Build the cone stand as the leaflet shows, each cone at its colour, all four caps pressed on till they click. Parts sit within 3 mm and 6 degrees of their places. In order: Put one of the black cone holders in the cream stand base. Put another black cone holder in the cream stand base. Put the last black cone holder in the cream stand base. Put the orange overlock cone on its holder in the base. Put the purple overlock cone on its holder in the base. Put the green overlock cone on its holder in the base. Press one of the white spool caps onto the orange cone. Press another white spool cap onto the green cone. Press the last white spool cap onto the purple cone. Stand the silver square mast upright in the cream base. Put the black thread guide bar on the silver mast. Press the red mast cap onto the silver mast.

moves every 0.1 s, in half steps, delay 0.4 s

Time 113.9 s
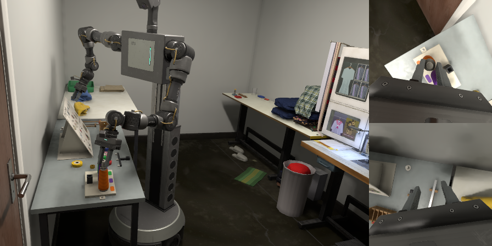C518 R305645771463587467433500575053e327523785 L422654539485593467409500541028e486617607

R503546428503520497500 L547458513494496502500
R501556413503524495496 L580472509488492505500
R502560405503526495500 L603486503484488506500
R502560405503524497491 L612494498484488506500
R499560405503524497500 L616500495484488506500
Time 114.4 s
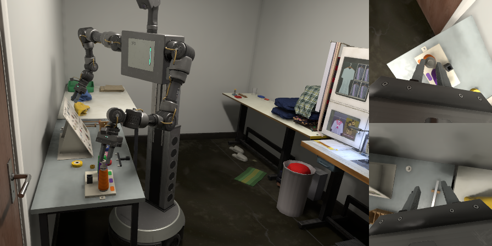C518 R305647769462587468435500576053e327525785 L423650540485593467409500541028e484618610

R496560407503524495500 L614500494484488506500
R492554418503522495500 L613498492485488504500
R492546431502520496500 L613498492487488503500
R492534450500514497500 L614498494487488503500
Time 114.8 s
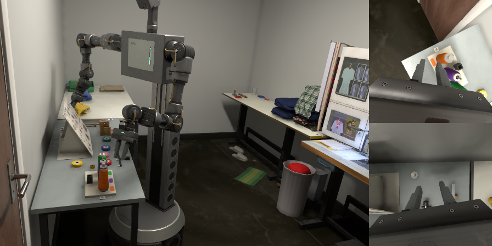C518 R305660749460589477451500587044e325538783 L443645541484589457406500534028e497623620

R490522466500510497500 L613496492487488503500e507504559
R493510482 L616496490488488502500e473504549
L614498491492488499500e477502522
L613498489492488499500e496498498
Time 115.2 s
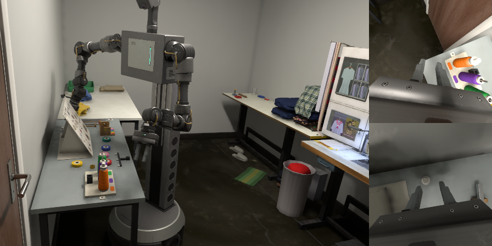C518 R303671731459590485465500594044e323553776 L466645540485583447404500526028e510625631

L616500490494488499500
L618500488496488501500
L617498484497488500500e544494471
L612500482500488500500e551490471
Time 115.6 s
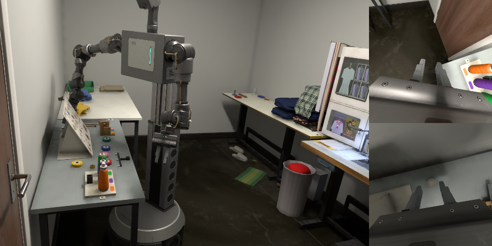C518 R302674727460591487469500595044e322557773 L489644538488579439402500519028e507626640

L609500478500488500500e557488471
L608500470500488500500e561484470
L604500466500488500500e557484468
L591498466502490499500e549482468
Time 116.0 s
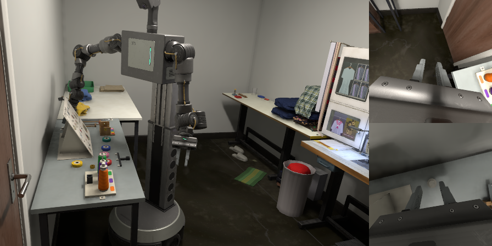C518 R302674727460591487469500595044e322557773 L513644535493576436401500510028e513625636

L577500470502492499500e540484472
L556498477500494500500e529486479
L538500484500494500500
L519500492
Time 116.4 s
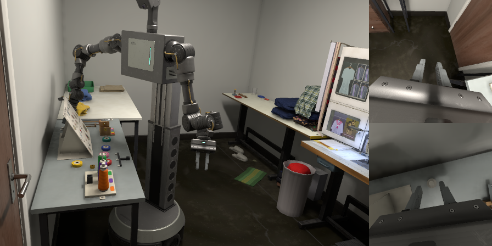C518 R302674727460591487469500595044e322557773 L533644530498576435400500503028e525622629

hold
hold
hold
L500500500
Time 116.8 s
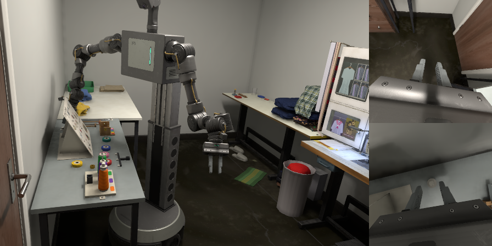C518 R302674727460591487469500595044e322557773 L547644524501577436400499498028e531619625

hold
R498502501
hold
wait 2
R494516499500500500494
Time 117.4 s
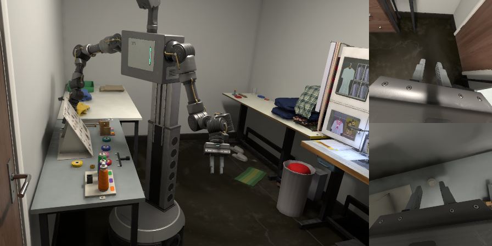C518 R302674727460591487469500595044e322557773 L549644523502577436400500497028e532619624

R487534497500500500490
R486544496
R490540498
R496536498
R500532500
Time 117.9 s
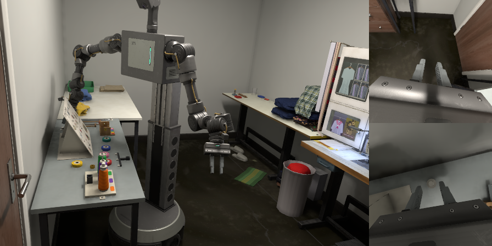C518 R301675727460591487469500595044e322558772 L549644523502577436400500497028e532619624

R500518500
hold
hold
R500500500501500502474
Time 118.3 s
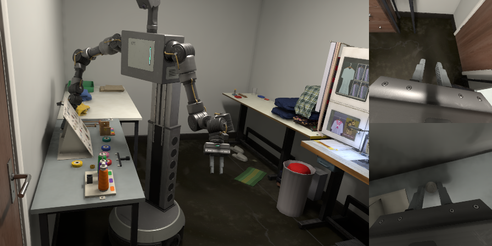C518 R299684726460591487469500595034e323565769 L548644523502577436400500497028e532619624

hold
R500500500500500500500
hold
hold
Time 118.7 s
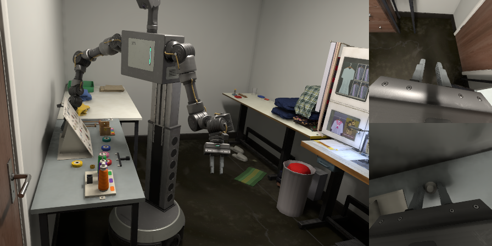C518 R299686726460591487469500595034e323567768 L549644523502577436400500497028e532619624

hold
hold
hold
R500480500
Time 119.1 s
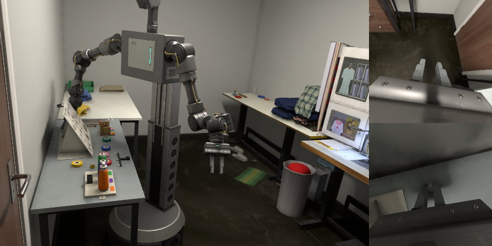C518 R299686726460591487469500595015e323567768 L549644523502577436400500497028e532619624

R500456500
R502434499498496501500
R504422499498488504500
R504414499498480507500
R505416496496474508500
R505430496495476507500
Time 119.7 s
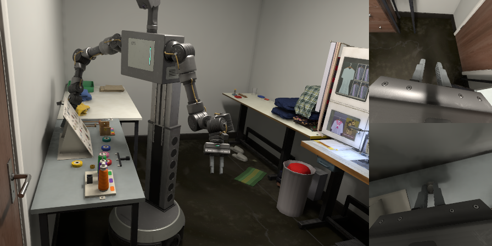C518 R299682726460591487469500595015e323563769 L548644523502577436400500497028e532619624

R505444496495480507500
R503468497497488505500
hold
hold
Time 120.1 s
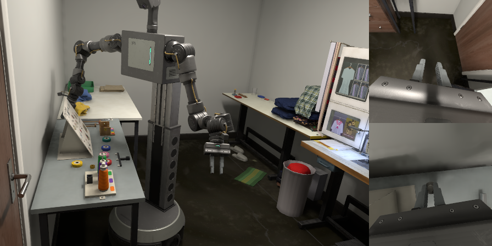C518 R300664726458588480455499590015e322550776 L549644523502577436400500497028e532619624

hold
hold
R504474499498490501500
R506446498497480505500
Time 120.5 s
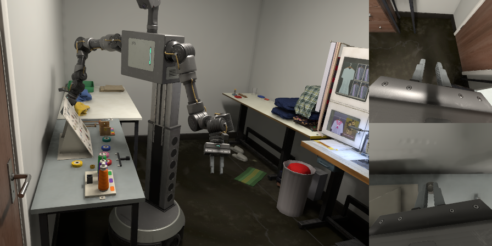C518 R301658726457587475449500586015e323543779 L549644523502577436400500497028e532619624

R509418495494472508500
R511402494492466509500
R513392494491464508500e527402532
R515388490489462509500
R520388483489462509500
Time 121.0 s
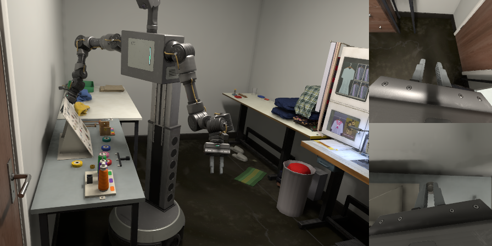C518 R301653725457586471444500583015e324539781 L548644523502577436400500497028e532619624

R528392477489462506500
R539400460491464505500
R550416441491464505500 L500500500
R560444422490464503500
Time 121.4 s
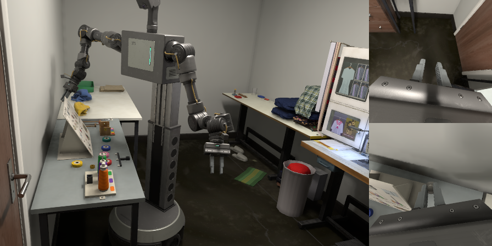C518 R303631724461581456425500566015e329520786 L549644523502577436400500497028e532619624

R567476411491466502500
R567506406491468502500
R566526407493470501500
R564538408494470499500
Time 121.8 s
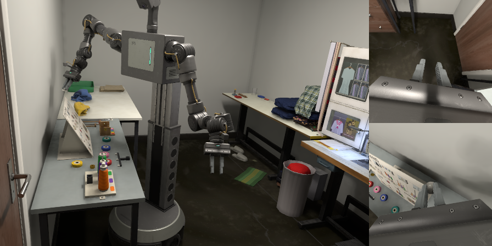C518 R311611716471576442410499545015e335504789 L549644523502577436400500497028e532619624

R564546411496470501500
R561550413496474501500
R561550413497476500500
R561550413500476500500
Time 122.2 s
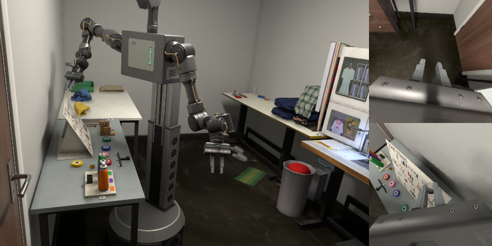C518 R325610697484572433403500523015e330513787 L549644523502577436400500497028e532619624

R560550416502478499500
R560550416503478500500
R560550416503480500500
R561550413504482502500e492596405
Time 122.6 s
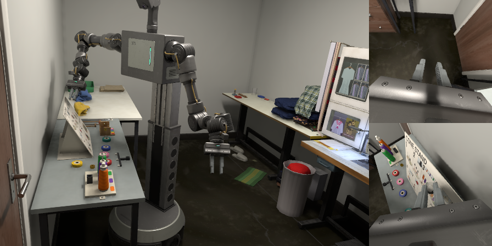C518 R337620678498570429400500503015e322537779 L549644523502577436400500497028e532619624

R561550413506484501500
R562546415507484502500
R562542415508486501500
R564536414510488502500
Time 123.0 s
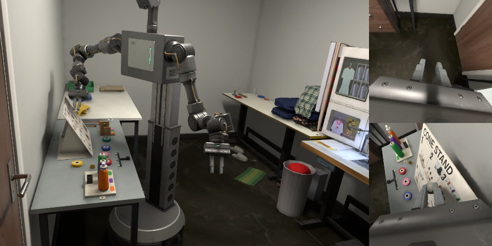C518 R350631661509571430401500487015e319560765 L548644523502577436400500497028e532619624

R565532412510488502500
R566526414510490502500
R568520413511490504500
R569512411512492505500
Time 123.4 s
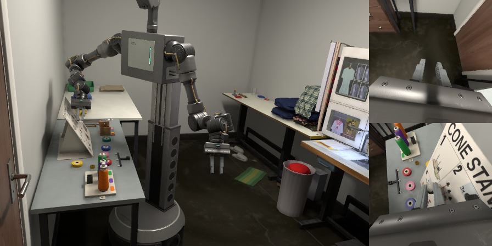C518 R362640642516574435403500476015e319577743 L548644523502577436400500497028e532619624

R569504411512492505500
R571496413512492505500
R571488413512494505500
R572484414514494504500
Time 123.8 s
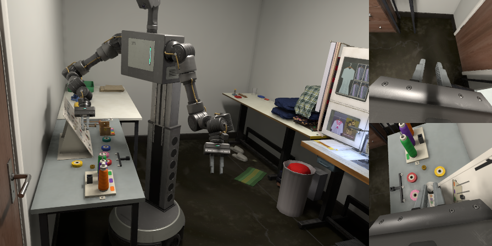C518 R375646624520579441405500469015e324587716 L548644523502577436400500497028e532619625

R570480416515494506500
R567480418514494507500
R563482425511496507500
R553492438509498505500
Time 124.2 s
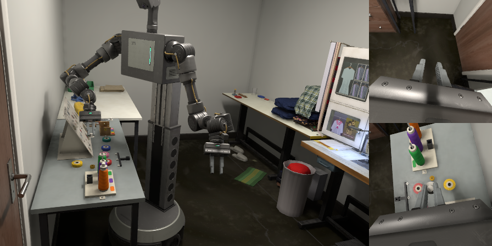C518 R390646605520584449407500464015e333587687 L549644523502577436400500497028e532619625

R537506451
R521520469503500500500
R510524481
R502516490
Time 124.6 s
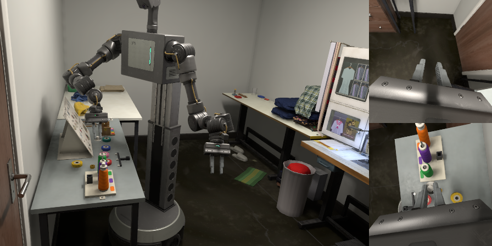C518 R403643588518589459408500460015e348581662 L549644523502577436400500497028e532619625

hold
R500500500
hold
hold
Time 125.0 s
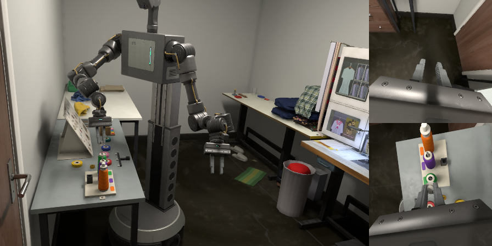C518 R409645581517591462408500460015e357579655 L549644523502577436400500497028e532619625

R507506484
R514512470
R513514471
R506516485
R502520496
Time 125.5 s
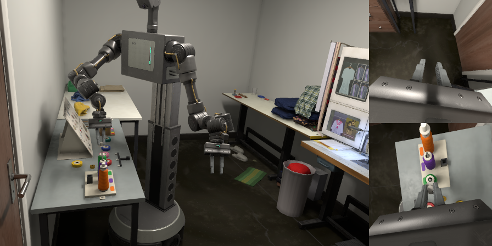C518 R409646580517591461408500460015e358579655 L549644523502577436400500497028e532619624

R500522500
R498516501
hold
hold
